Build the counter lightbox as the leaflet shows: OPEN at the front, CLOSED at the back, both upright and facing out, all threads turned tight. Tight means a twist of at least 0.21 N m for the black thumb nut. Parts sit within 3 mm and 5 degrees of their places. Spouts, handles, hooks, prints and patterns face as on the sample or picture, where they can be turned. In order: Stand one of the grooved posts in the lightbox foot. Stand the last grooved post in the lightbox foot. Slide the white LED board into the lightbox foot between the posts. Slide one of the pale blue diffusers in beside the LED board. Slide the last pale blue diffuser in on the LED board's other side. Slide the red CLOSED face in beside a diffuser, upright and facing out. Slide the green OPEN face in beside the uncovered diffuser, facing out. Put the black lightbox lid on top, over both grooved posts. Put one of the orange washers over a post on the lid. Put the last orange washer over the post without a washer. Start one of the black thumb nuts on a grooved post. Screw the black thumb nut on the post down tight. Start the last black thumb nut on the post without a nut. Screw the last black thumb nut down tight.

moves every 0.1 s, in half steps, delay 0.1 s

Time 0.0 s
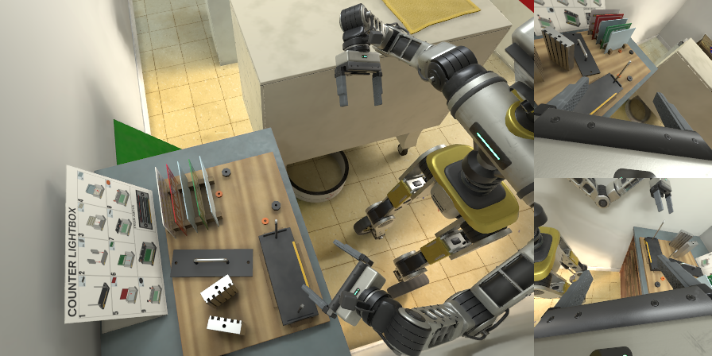C562 R559674391510552415414462467110e595692473 L526690293443552564560474576110e611709269

hold
L501494503499502502500
L503484508500502504500
L507464518502506510500
L512442529504510517500
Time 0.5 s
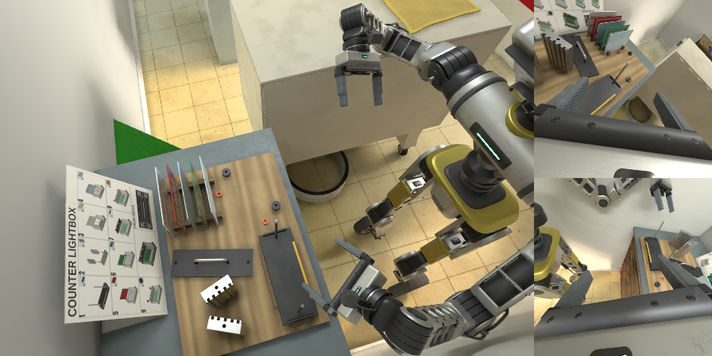C562 R559674391510552415414462467110e595692473 L527688294442550564561475575110e611709269

L519422538503512523500
L524410545502514527500
L531404546504516528500
L533404545503518529500
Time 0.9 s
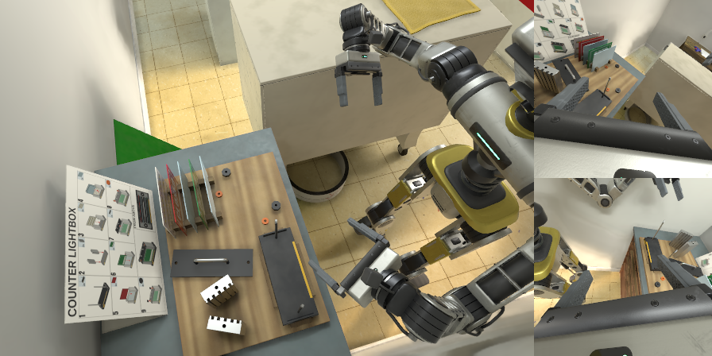C562 R559674391510552415414462467110e595692473 L532668303441537572573487567110e606706271

L538406544501518529500
L542406544501516529500
L547406542501516529500
L550410541500518530500
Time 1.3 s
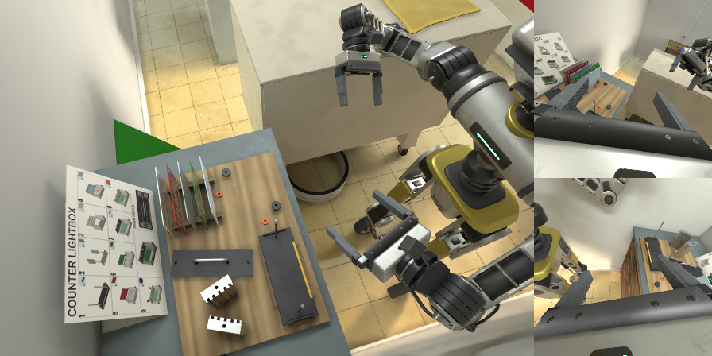C562 R559674391510552415414462467110e595692473 L540651312443526578581501559110e602702272

L555414540500518530500
L559416540498518530500
L564416538498518532500
L567420537496516531500e471458512
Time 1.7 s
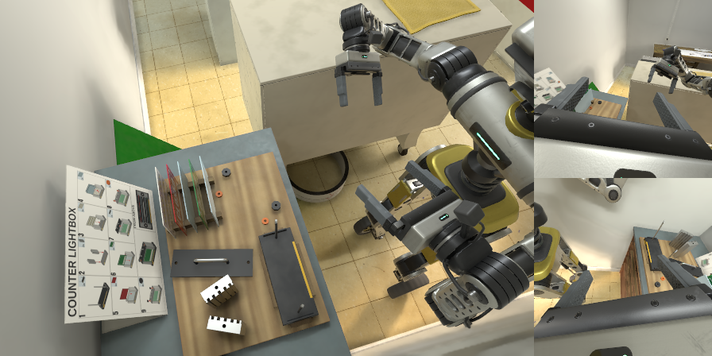C562 R559674391510552415414462467110e595692473 L552632320450515585586520547110e596695274

L571426539496516531500
L574430540494518530500
L572436535495518528500
L567446531494516526500
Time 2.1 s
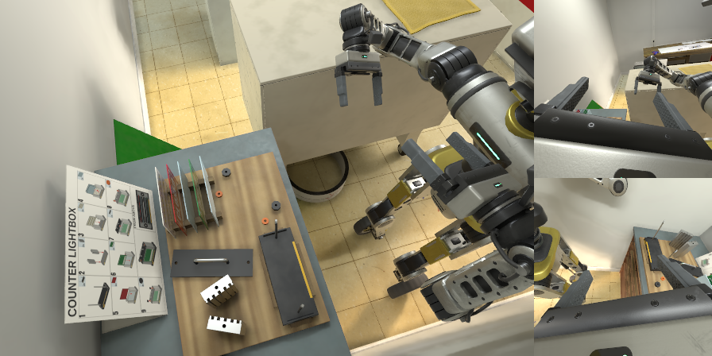C562 R559674391510552415414462467110e595692473 L567616328458508590584541536110e591685276

L553460523496512520500
L535474515496508514500
L518488508
hold
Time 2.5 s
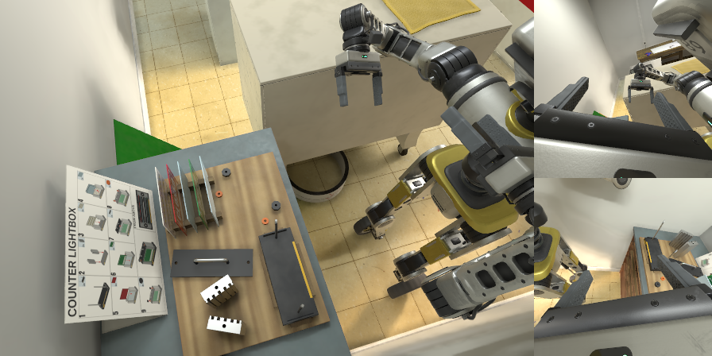C562 R559674391510552415414462467110e595692473 L577609333464506593580553528110e588677276

hold
hold
B500500499
B503500493
B508500483
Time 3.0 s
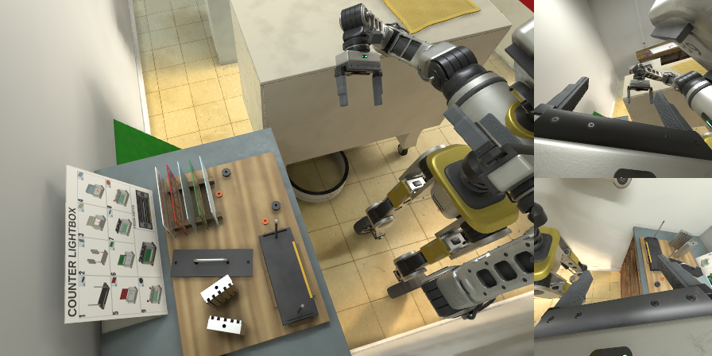C562 R559674392509552415414462468110e596692473 L577609333465506593580553527110e587677276

B514500472
B519499461
R499500502 L497500501 B523499450
B527498441
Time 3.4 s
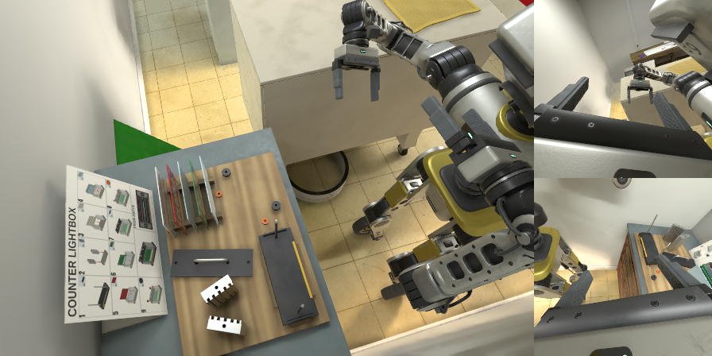C562 R555674399500552414411462477110e601693476 L567609338475506597583553518110e571677281

B531498434
B534498428
B536498424
B537497421
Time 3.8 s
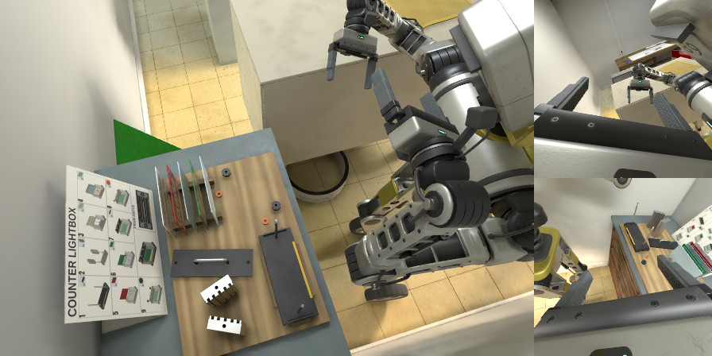C562 R552674411484552416408462494110e609693478 L553609350493506600585553503110e550677291

B537497420
B536497420
R502500501 B535498423
B534498428
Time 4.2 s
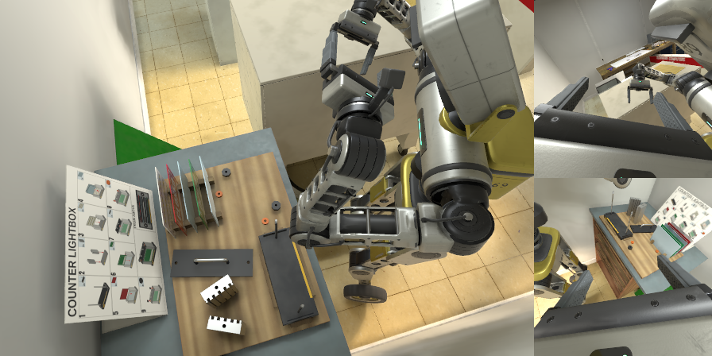C562 R551674428465552422409462516110e623693480 L537609368516506598583553483110e521677311

B531498434
B528498441
R500500500 B524499449
B519499458
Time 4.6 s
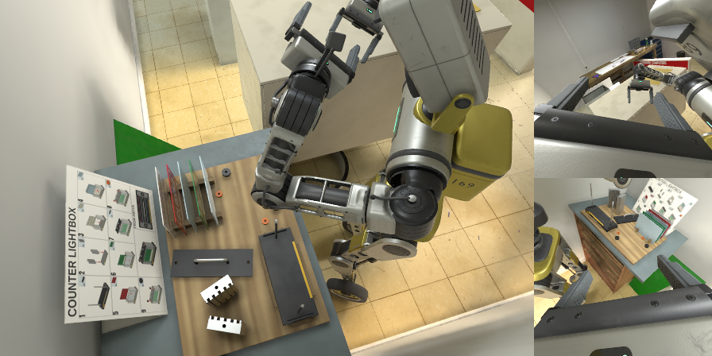C562 R554674443450551431414462534110e636693478 L528609387536506593578553466110e497677338

B514500469
R501500498 B509500481
hold
R499500497 B500500503
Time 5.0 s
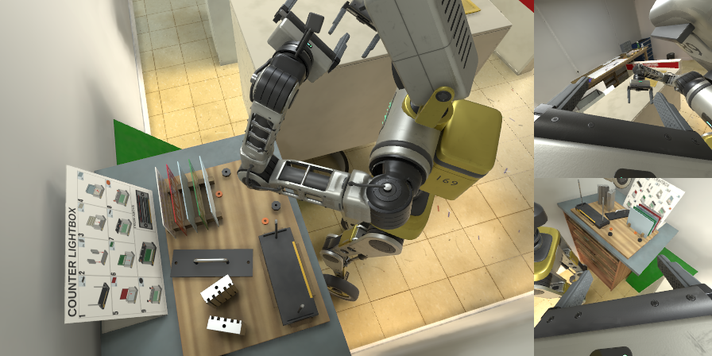C562 R555674447445551434416462540110e639693477 L525609393542506590575553461110e492677347

B499500512
L501500498 B500500520
B500500529
R498500499 L498500499 B500500537
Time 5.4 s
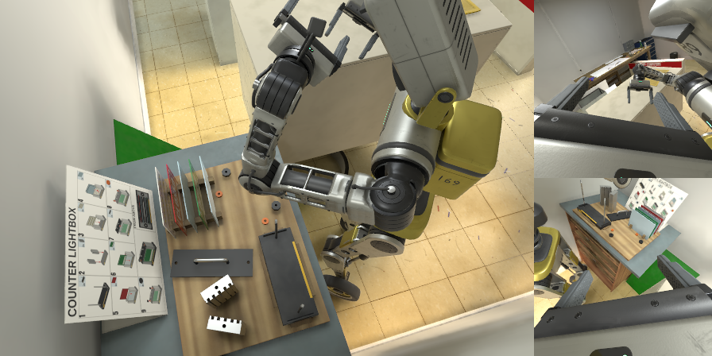C562 R551674445448551432415462536110e636693478 L525609390538506592577553464110e493677343

L499500497 B500500544
B501500551
B501500557
B500500563
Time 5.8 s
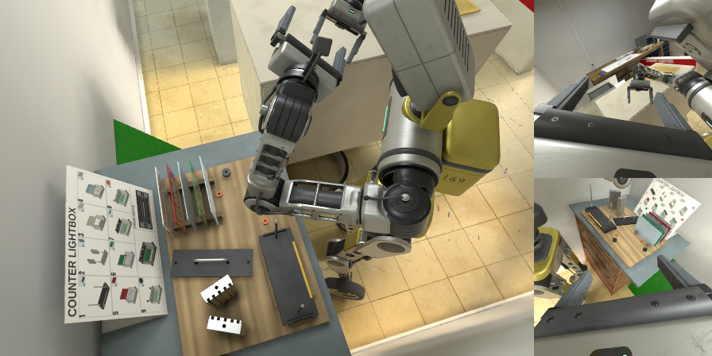C562 R540674438458552425411462524110e621692483 L521609380525506597581553475110e496677330

B500500569
B500500574
R498500499 B500500578
B500500580
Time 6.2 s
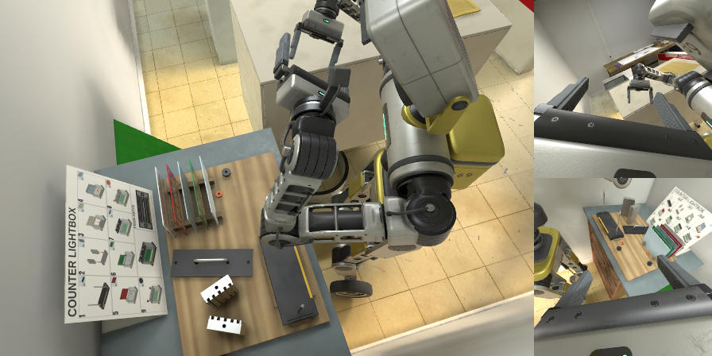C562 R526674426475552418408462505110e596692486 L519609365505506600585553493110e504677311

B500500582
L501500498 B500500584
B500500585
B500500584
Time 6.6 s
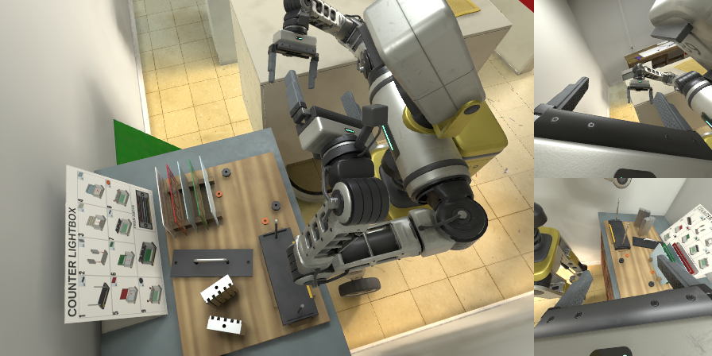C562 R511674404498552414410462479110e558692481 L522609344477506597583553516110e524677287

B500500583
B500500581
B500500578
B500500574
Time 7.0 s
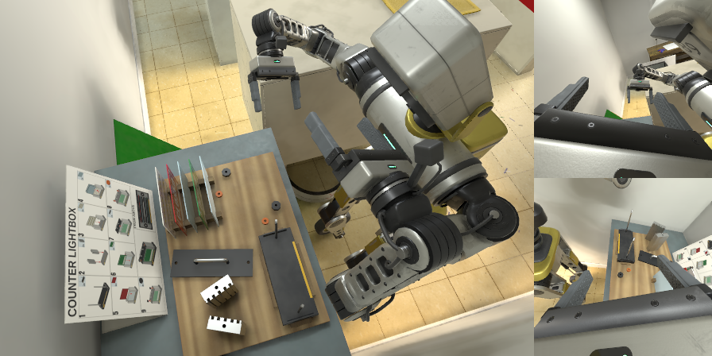C562 R503674383519552416418462458110e531692469 L528609327454506589577553536110e544677272

L499500502499500502500 B500500569
B500500564
L499500502500500500500 B500500559
B500500552
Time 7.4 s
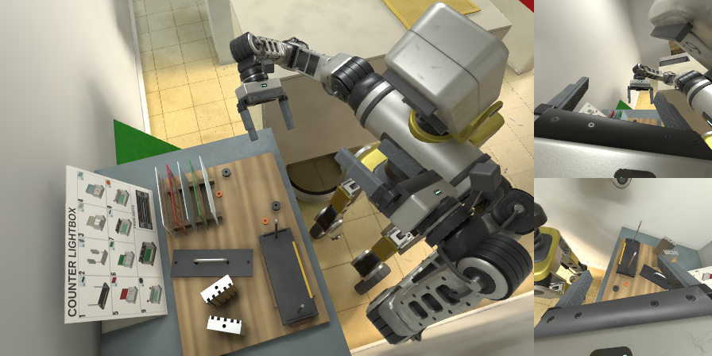C562 R501674367533552421426462444110e516692458 L535609316440506580569554548110e559677266

B500500545
R499500502 B500500537
B500500530
B500500522
